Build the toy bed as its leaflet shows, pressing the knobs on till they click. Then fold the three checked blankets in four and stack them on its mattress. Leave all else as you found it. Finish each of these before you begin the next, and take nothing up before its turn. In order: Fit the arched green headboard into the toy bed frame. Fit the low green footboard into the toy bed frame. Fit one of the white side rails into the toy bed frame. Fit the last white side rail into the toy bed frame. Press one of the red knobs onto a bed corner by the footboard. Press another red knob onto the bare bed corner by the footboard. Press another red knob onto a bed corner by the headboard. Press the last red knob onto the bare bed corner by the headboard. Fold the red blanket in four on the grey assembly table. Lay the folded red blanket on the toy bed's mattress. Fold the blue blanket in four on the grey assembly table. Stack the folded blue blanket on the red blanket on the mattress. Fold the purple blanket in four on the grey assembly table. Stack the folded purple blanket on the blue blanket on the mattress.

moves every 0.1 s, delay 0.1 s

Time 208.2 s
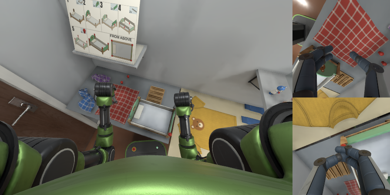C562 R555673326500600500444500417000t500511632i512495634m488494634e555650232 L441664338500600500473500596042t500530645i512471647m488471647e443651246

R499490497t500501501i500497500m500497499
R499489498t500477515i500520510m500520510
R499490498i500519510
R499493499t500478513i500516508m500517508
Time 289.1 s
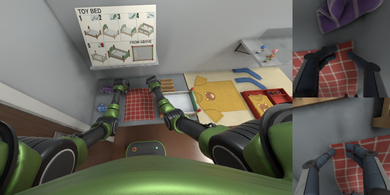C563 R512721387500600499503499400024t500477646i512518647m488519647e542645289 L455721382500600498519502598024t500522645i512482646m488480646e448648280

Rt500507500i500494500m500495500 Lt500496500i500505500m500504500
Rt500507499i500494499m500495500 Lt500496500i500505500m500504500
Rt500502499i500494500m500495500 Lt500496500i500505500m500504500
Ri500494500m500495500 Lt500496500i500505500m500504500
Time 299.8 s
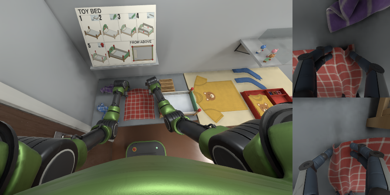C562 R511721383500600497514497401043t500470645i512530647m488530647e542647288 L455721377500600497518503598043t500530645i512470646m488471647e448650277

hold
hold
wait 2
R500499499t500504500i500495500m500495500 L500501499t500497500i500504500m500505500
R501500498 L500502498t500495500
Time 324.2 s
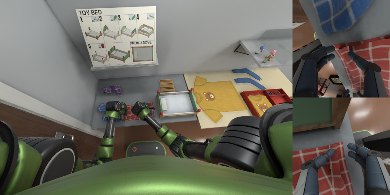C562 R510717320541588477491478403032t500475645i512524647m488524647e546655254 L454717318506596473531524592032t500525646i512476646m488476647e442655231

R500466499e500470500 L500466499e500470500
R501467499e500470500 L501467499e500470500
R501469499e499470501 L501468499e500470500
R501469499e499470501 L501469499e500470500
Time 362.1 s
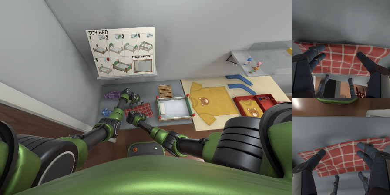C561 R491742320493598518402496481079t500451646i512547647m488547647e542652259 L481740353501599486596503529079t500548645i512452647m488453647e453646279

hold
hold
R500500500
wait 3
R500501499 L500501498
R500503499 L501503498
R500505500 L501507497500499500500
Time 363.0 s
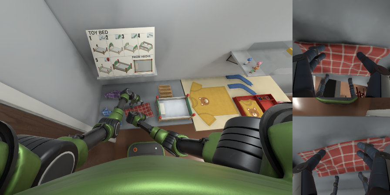C561 R491742320493598518402496481079t500451646i512547647m488547647e541652259 L481740353501599486596503529079t500548645i512452647m488453647e453646279

R500506500 L501509497
R501507500 L500510497
R501507500 L500510497500499500500
R500505500 L500508497
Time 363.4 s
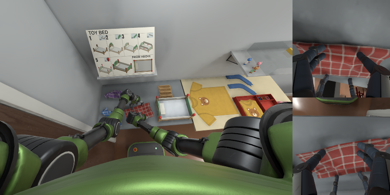C561 R491744320493598518402496481079t500451646i512547647m488547647e540652260 L481743353501599486595503530079t500548645i512452647m488453647e454645280

R500504500 L500506497
hold
hold
L501501498
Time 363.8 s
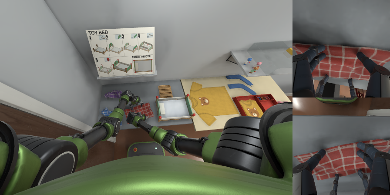C561 R491745320493598518402496481079t500451645i512547647m488547647e540651260 L481745352501599486595503531079t500548645i512452647m488453647e454645281

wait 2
Rt500504500i500496500m500496500 Lt500496500i500504500m500504500
R501501499t500505500m500495500 Lt500495500m500505500
Ri500495500 Lt500495500
Rt500505500i500495500m500495500 Lt500495500i500505500m500505500
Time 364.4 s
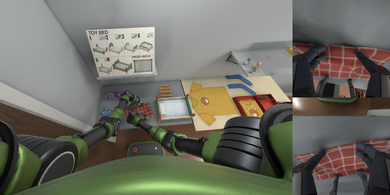C561 R491745320493598518402497481075t500452645i512545647m488544647e540651261 L481745352502599486595503531075t500547645i512454647m488456647e454645281

R500501499500500501500t500505500i500495500m500495500 Lt500495500m500505500
Rt500505500i500495500m500495500 Lt500495500i500505500m500505500
Rt500505500i500495500m500495500 Lt500495500i500505500m500505500
Rt500505500i500495500m500495500 L500501499500500501500t500495500m500505500
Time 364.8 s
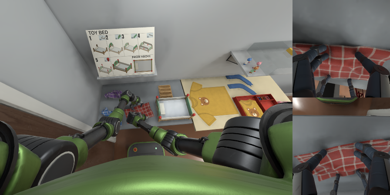C561 R491745321493598518402496481069t500454645i512541647m488539647e540651261 L481745352502599486595503531068t500543645i512456647m488461647e454645281

R500501499500500501500t500505500i500495500m500495500 Lt500495500i500505500m500505500
Rt500505500i500495500m500495500 Lt500495500i500505500m500505500
R501501499500500502500t500505500i500495500m500495500 L500501499499500501500t500495500i500505500m500505500
Rt500505500i500495500m500495500 Li500505500m500505500
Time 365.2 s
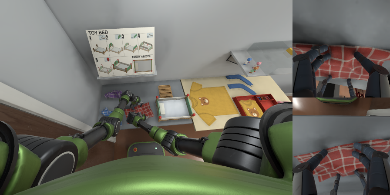C561 R491745321492598518402496481063t500456645i512538647m488533647e540651261 L481745352501599486595503531061t500541645i512459647m488466647e454645281

Rt500501501i500495500m500495500 L499501499499500502500t500495501i500505500m500505500
R500501499499500502500i500495500m500495500 Lt500500501i500505500m500505500
Ri500495500m500495500 L499501498i500505500m500505500
Ri500494500m500495500 Li500505500m500505500
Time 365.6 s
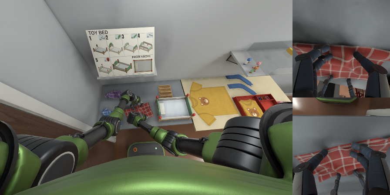C561 R491745321491598518402495481057t500457646i512533647m488528647e540652260 L481745353501599486595504531055t500540646i512464647m488472647e454645282

R500502500499500502500i500494500m500495500 L499502498499500502500i500505500m500505500
Rt500500499i500494500m500495500 Li500505500m500505500
R500502500500499503500i500494500m500495500 L500502499499500503500i500505500m500505500
R500502500500499503500i500494500m500495500 Li500506500m500505500
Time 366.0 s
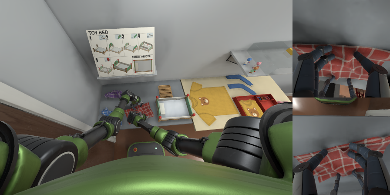C561 R491745321491598517402494481051t500456645i512527647m488522647e541652260 L481745353500599485595505531050t500541646i512470647m488478647e454645282

R500501500500499504500t500500501i500494500m500495500 L500502499499501503500i500506500m500505500
R500501501i500494500m500495500 L499502499499501503500i500506500m500505500
R500501502499500504500i500494500m500495500 L499502498499501504500i500506500m500505500
R500502503499500504500i500494500m500495500 Li500506500m500505500
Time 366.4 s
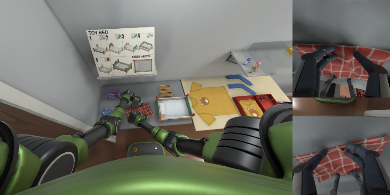C561 R491745321488598517402492480046t500455645i512520647m488517647e542652260 L481745353498599485595506530044t500541646i512476647m488483647e454644283

R499502504i500494500m500495500 L500503498499500503500i500506500m500506500
R499502504500499503500i500494500m500495500 Li500506500m500506500
Ri500494500m500494500 Li500506500m500506500
R499503503i500494500m500494500 L499503498i500506500m500506500
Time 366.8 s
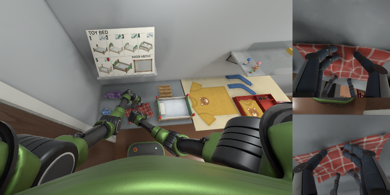C561 R491745322487598517402490481040t500455645i512514647m488511647e542652260 L481745353497599484595508530037t500540646i512483647m488489647e455644283

Ri500494499m500494499 Li500506500m500506500
Ri500494499m500494499 Li500506500m500506500
Ri500494500m500494500 Li500506500m500506500
Ri500495500 Li500506500
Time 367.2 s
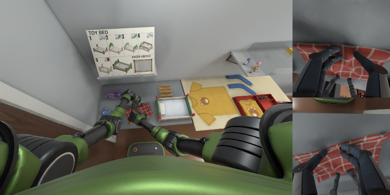C561 R491745322487598517402490480033t500455645i512507647m488505646e542652260 L481745353497599484595508530031t500540646i512490647m488496647e455644283

Ri500495500m500496500 Li500506500
Rt500505500i500497499m500497499 Li500506500
Rt500514499i500492496m500492496 Li500506500
Rt500523496i500487492m500487492 Lt500491499i500506497m500507497
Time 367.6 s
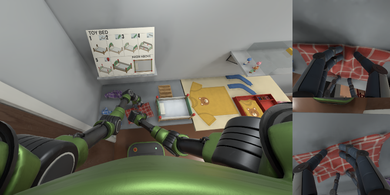C561 R491745322487598517402490480028t500456645i512502646m488501646e542652260 L481745353497599484595508530026t500541646i512496647m488499647e455644283

Rt500525495i500486492m500486492 Lt500482497i500511494m500512494
Rt500520496i500488495m500489495 Lt500475494i500514491m500516491
Rt500512497m500494498 Lt500478495i500512493
Rt500504500i500500502m500500501 Lt500485496i500510496m500507496
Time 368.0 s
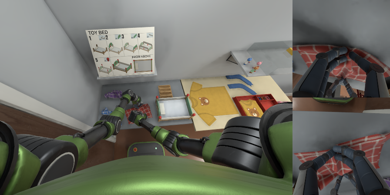C561 R491745322485598517403489480000t500477642i512489640m488489641e542652260 L481745352496599484595509530000t500524643i512508641m488510642e455644282

Rt500498501i500505503m500504502 Lt500488497i500507498
Rt500498502i500505503m500503502
hold
Rt500499501 Lt500488496i500506496
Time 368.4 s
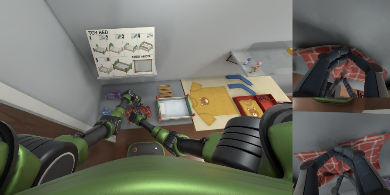C561 R491745322485597517403488480000t500477643i512492643m488492643e542652260 L481745352496599484595509530000t500523643i512509642m488510642e455644283

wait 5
R501498498 L500498498
R501497496500500501500 L501497496499500500500
R500496492500500502500 L501496493498501500500
R500496489500501503500 L502495490497501499500
